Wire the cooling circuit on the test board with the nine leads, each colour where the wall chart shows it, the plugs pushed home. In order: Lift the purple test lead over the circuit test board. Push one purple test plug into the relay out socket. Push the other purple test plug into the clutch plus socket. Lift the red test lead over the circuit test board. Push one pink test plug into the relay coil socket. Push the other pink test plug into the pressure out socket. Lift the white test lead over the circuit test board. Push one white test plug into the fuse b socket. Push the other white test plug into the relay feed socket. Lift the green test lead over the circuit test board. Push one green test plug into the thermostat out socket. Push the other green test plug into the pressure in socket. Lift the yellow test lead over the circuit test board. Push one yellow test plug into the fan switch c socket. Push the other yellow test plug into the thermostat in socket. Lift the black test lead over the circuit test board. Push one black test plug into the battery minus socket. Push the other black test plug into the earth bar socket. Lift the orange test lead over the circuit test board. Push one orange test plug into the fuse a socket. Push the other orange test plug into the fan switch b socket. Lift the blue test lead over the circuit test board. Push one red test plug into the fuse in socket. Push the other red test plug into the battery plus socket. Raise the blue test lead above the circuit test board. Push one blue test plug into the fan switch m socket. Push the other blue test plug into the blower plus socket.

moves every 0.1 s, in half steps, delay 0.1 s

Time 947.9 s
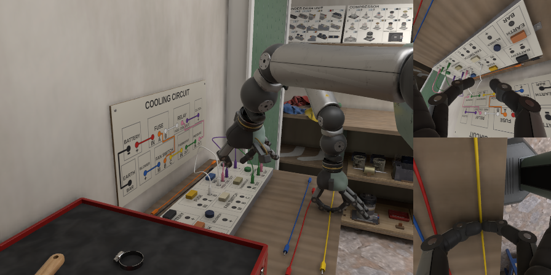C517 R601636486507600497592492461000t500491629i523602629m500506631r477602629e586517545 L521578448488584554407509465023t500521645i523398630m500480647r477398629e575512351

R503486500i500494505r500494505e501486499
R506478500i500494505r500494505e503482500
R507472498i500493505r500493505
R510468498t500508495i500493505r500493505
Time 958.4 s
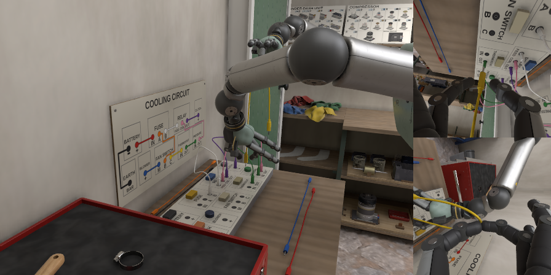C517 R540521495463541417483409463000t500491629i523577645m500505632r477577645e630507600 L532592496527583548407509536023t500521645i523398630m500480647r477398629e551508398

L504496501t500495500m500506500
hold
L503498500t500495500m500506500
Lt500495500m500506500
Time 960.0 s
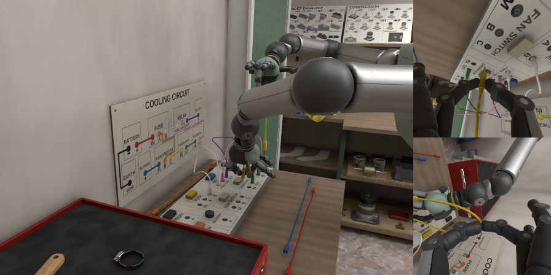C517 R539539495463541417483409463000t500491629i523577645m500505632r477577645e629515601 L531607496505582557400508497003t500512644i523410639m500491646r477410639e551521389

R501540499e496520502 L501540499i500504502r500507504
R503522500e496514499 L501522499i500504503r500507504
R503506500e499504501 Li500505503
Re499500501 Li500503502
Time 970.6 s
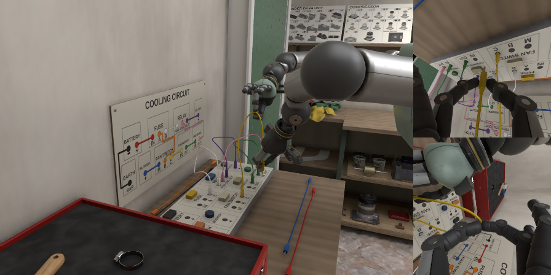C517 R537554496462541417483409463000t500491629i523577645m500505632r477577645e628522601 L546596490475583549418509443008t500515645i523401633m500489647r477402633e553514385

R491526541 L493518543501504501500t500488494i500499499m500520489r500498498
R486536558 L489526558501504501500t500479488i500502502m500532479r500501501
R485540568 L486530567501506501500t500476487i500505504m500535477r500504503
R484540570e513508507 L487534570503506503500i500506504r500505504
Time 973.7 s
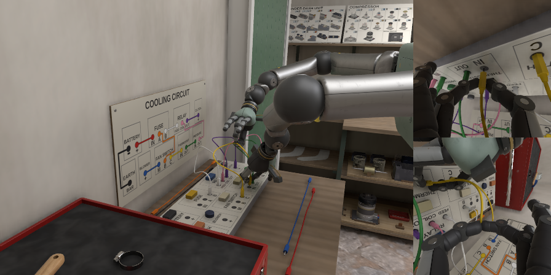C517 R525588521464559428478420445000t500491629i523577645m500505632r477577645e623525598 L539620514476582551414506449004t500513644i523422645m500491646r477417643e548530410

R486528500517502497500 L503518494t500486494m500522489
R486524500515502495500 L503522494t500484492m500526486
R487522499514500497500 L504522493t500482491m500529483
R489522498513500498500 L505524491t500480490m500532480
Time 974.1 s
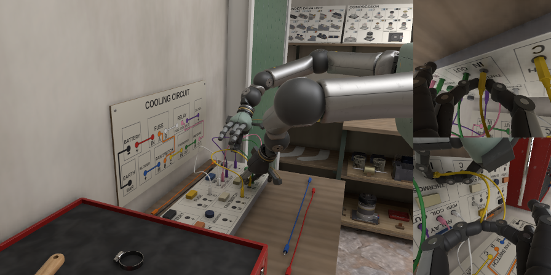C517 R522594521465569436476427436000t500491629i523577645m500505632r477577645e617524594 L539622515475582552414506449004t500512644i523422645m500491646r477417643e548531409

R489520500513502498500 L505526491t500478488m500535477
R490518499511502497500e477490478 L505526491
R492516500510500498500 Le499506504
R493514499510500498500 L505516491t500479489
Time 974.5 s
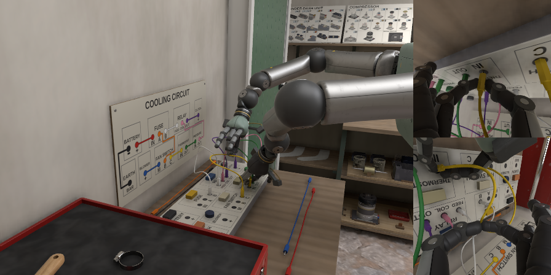C517 R519599521466575443474434430000t500491629i523577645m500505632r477577645e612522590 L539623515475581553414506449002t500511643i523422645m500491645r477417643e548532409

R493512499507500498500 L507506493
R494510497507500498500 L505500494
R499508499 L505498494
R500500497503500500500
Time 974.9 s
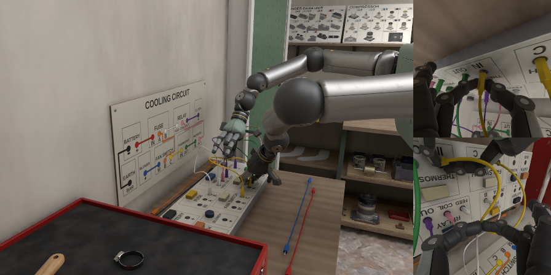C517 R517603522468578447473439426000t500491629i523577645m500505632r477577645e609521587 L539622515475582552414506449002t500511643i523422645m500491645r477417643e548531410

R503498497 L505502491
L505504491
hold
hold
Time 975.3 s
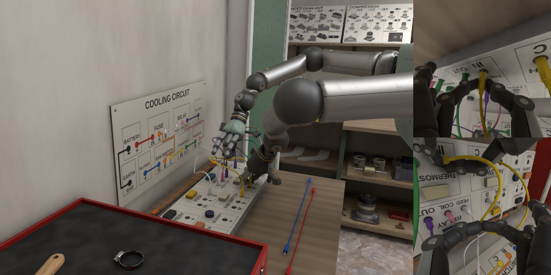C517 R517603522468579448473440425000t500491629i523577645m500505632r477577645e609521587 L539622515475582552414506449000t500510643i523422645m500492645r477417643e548531410

L504500493t500484492m500526485
L503498494t500495498m500510496
Lt500501500m500500501
L504498490m500499500
L511494477t500501499
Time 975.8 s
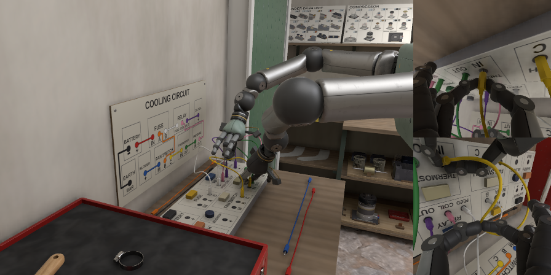C517 R517603522468579448473440425000t500491629i523577645m500505632r477577645e609521587 L539622515476582551414506449003t500511643i523422645m500491646r477417643e548531410

L517488464m500501499
L519486460t500502499m500501498
L515486467t500507501i500492496m500493499r500494496
L508492483t500508502i500484491m500491501r500489493
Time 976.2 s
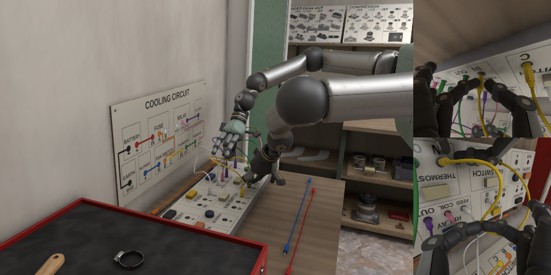C517 R517603521468579448473440425000t500491629i523577645m500505632r477577645e609521587 L541620509476582551414506449005t500513642i523422645m500490646r477417643e548529404

Li500483490r500485490
Li500485490m500496501r500489492
Lt500502501i500490492r500492493
Lt500502501i500493495r500495495
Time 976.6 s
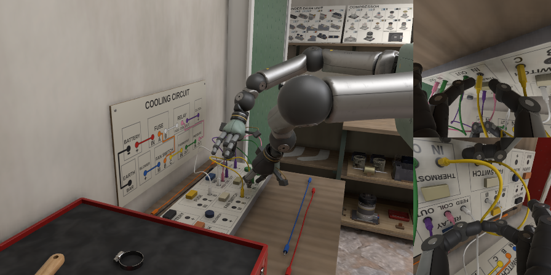C517 R517603522468579448473440425000t500491629i523577645m500505632r477577645e608521587 L542619507476582551414506449021t500520644i523405635m500481646r477403634e548529402

Lr500496496
Li500498498
L501500499500504500500i500499499
L497502503500516500500e498496496
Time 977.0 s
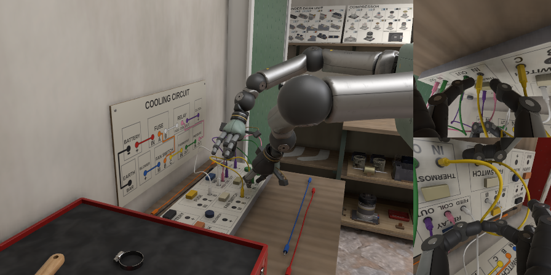C517 R517603521468579448473440425000t500491629i523577645m500505632r477577645e609521587 L542619507476582551414506449023t500521645i523398630m500481647r477398630e548529403

L493502504499526499500
L490502505500532497500
L490504507500532497500
L492504512499532499500
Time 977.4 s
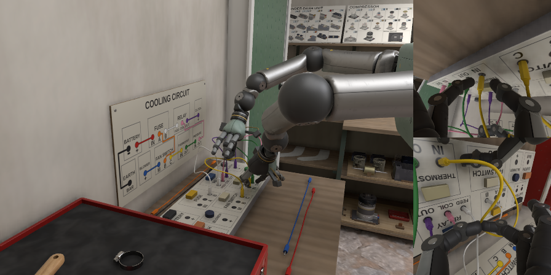C517 R517603522468579448473440425000t500491629i523577645m500505632r477577645e608521587 L541620508486583554407507465023t500521645i523397629m500480647r477398629e548528402

L492504517499530499500
L494502524500518497500
L497500527499508499500
hold
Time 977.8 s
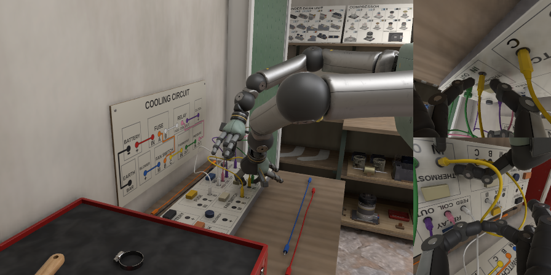C517 R517603522468579448473440425000t500491629i523577645m500505632r477577645e608521587 L539621512498583555402509484023t500521645i523397629m500480647r477398629e548528405

hold
hold
L501498499
Lt500497500m500502500
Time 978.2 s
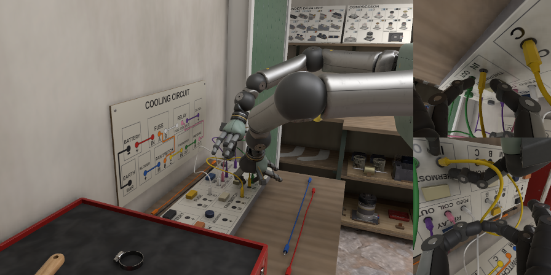C517 R517603522468579448473440425000t500491629i523577645m500505632r477577645e609521587 L539621514499584555401508485023t500521645i523397629m500480647r477398629e548528408

L503496500t500495500m500505500
Lt500495500
Lt500495500m500505500
Lt500495500m500505500
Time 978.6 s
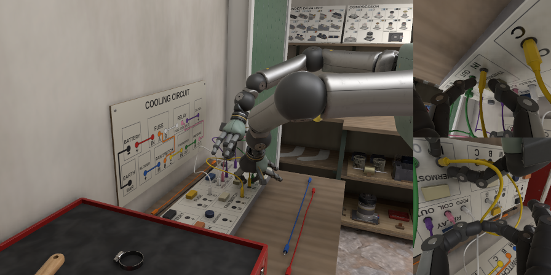C517 R517603522468579448473440425000t500491629i523577645m500505632r477577645e609521587 L539621514499584555402508485016t500518645i523397629m500484647r477398629e548528408

L501500499t500495500m500505500
Lt500495500m500505500
L501500499t500498499m500503499
L501502499t500489495i500503503m500517492r500501502
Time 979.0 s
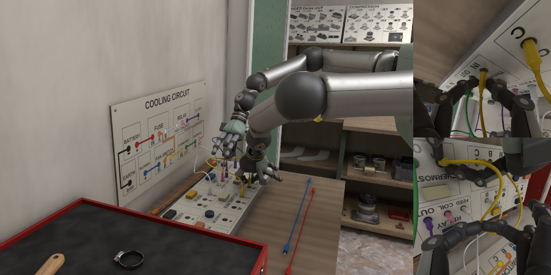C517 R517603522468579448473440425000t500491629i523577645m500505632r477577645e609521587 L539621514499584555402508485008t500513645i523397629m500488647r477398629e548528408

L501506499t500481490i500506505m500530482r500503503
L503508497t500476486i500506505m500536476r500506505e500498506
L501510496t500477487i500506505r500506505e499504507
L501512496i500506505r500506505e500510503
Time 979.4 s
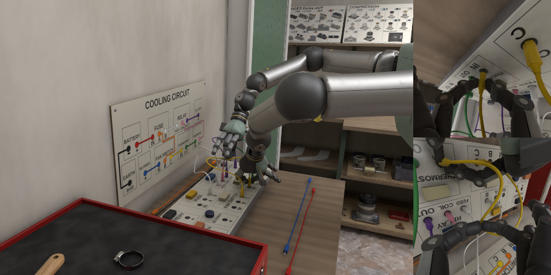C517 R517603522468579448473440425000t500491629i523577645m500505632r477577645e608521587 L539622514499584555402508485004t500511644i523402633m500490646r477401632e548528408

L503514494i500507505m500535478r500506505e500512503
L503518494i500507505r500507505e500508506
L503522494r500507504
L503524494t500479489i500505503r500506504
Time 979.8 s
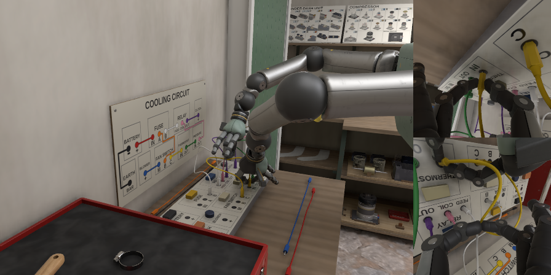C517 R517603522468579448473440425000t500491629i523577645m500505632r477577645e608521587 L539622514498583556402508485003t500510643i523409639m500489646r477408638e548528408

L503520494i500503502r500506504
L504514493i500503501r500506503
L503506494i500502501r500503501
L503500497
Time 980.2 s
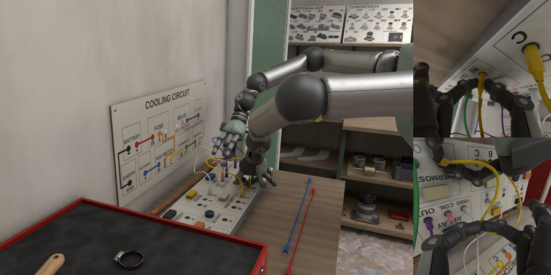C517 R517603522468579448473440425000t500491629i523577645m500505632r477577645e608521586 L539623514498583556402508485003t500510643i523414642m500489646r477416643e548529408

L503494497i500504502r500503501
L503492497m500536477r500505502
L503496497
L503498497t500478488i500503501
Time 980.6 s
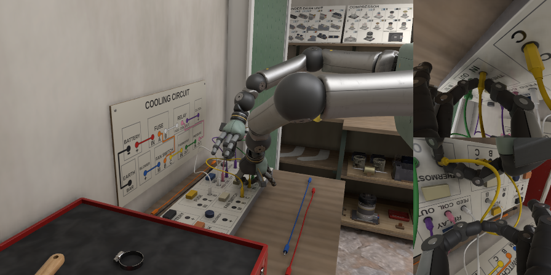C517 R517603522468579448473440425000t500491629i523577645m500505632r477577645e608521587 L539623514499584555402509485004t500511644i523418643m500490646r477420644e548528408

hold
Li500503501
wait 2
R503498497508502497500t500507496i500501500m500488492r500501500 L501498496t500485493m500525487
R501496496514502494500t500497504i500508496m500500503r500508496 L500498494t500496499m500506498
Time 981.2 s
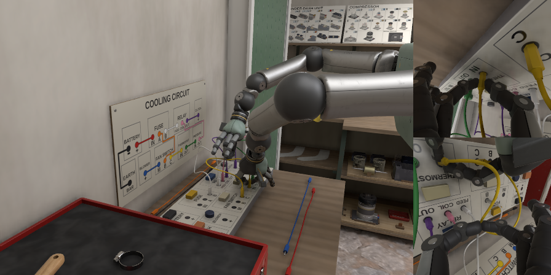C517 R517603522468580449472440425000t500491629i523577645m500505632r477577645e609521587 L539623514499584555402508485004t500511644i523422645m500490646r477422645e548528408

R501494496517502494500t500479513i500515492m500523513r500515492 Lt500501500i500499500m500500501
R500494497518502492500t500466515i500519489m500538514r500519489 L500498489m500500499
R500494497518502492500t500469511i500516489m500535510r500516489 L502488469t500501499m500500499
R500492497518502492500i500511491r500511491 L501474446
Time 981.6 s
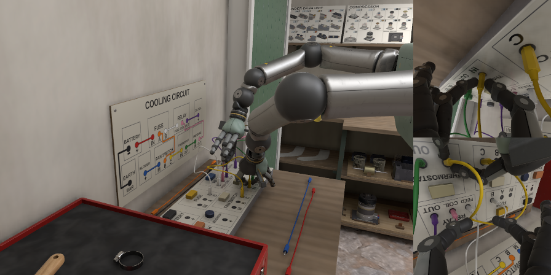C517 R517603521472587459468451418043t500470642i523595636m500531645r477595636e605517582 L539623513499584555402509485008t500512644i523421645m500487647r477422645e548528407

R503494497518502492500i500505496r500505496 L501454432t500504500i500496498m500497500r500496498
R501492496517502494500 L502440425t500508501i500487493m500493500r500486492e515456426
R503492497517502494500t500498499 L503430426t500509501i500486492r500483490
R501490499517502494500 L504430429t500507501i500488492m500495500r500484490
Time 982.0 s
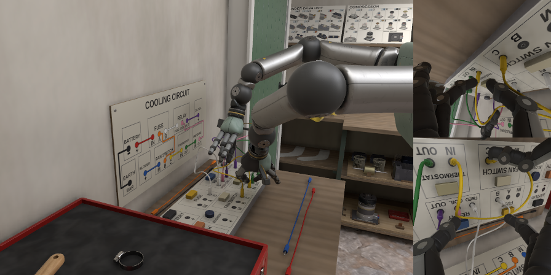C517 R517602521476593471465464414070t500456645i523601630m500543647r477601630e600512575 L539612498498583555402508485015t500517644i523413641m500484646r477414640e550522393

R501490499518502492500t500499500 L495434427i500492494r500488492
R501488499518500492500 L485438425t500501500i500492493r500493494
R501488499518500495500 L471450423499496499500i500493494r500496497
R501488499515502495500 L458460422500494500500r500498498
